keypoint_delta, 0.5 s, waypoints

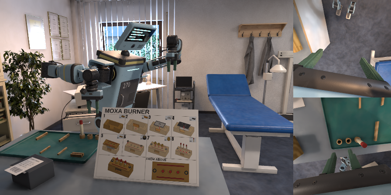R -309 337 1187, 0 100 0, -100 0 8, 35. L 183 138 1580, 0 100 0, 47 0 88, 110. Base. Camera 512, 0 21 98, 100 1 0

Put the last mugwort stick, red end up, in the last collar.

R420537515498501501498500501 L500500500 B500500500
